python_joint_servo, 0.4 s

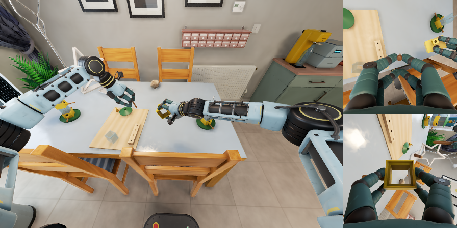R joints 91 27 -108 92 58 -20 24, 596 54 250, 52 65 -56, 16 57 80, 51, tips 19 -33 131, 19 34 131, -19 34 131, -19 -33 131. L joints 83 51 -71 83 94 -82 111, 584 230 315, 21 -33 -92, -21 -93 29, 5, tips 19 10 131, 19 -12 131, -19 -5 130, -19 6 130. Torso joints 753. Base. Head 2 45. Camera 136 4 686, 71 2 -71, 3 -100 0
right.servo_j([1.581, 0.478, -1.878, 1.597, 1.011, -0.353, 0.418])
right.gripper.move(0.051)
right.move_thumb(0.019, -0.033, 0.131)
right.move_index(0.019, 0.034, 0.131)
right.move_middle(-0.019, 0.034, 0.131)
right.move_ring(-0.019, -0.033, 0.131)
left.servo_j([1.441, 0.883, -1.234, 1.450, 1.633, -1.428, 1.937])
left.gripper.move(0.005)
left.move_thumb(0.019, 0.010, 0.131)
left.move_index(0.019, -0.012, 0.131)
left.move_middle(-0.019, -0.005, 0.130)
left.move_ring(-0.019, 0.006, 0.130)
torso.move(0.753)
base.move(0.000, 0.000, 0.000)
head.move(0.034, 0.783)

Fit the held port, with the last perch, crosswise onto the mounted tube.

right.servo_j([1.581, 0.479, -1.877, 1.599, 1.010, -0.353, 0.419])
right.gripper.move(0.036)
right.move_thumb(0.019, -0.012, 0.126)
right.move_index(0.019, 0.000, 0.119)
right.move_middle(-0.019, -0.001, 0.119)
right.move_ring(-0.019, -0.001, 0.121)
left.servo_j([1.428, 0.720, -1.126, 1.211, 1.828, -1.446, 1.778])
left.gripper.move(0.000)
left.move_thumb(0.019, -0.002, 0.125)
left.move_index(0.019, 0.007, 0.122)
left.move_middle(-0.019, 0.010, 0.122)
left.move_ring(-0.019, -0.009, 0.122)
head.move(0.036, 0.783)
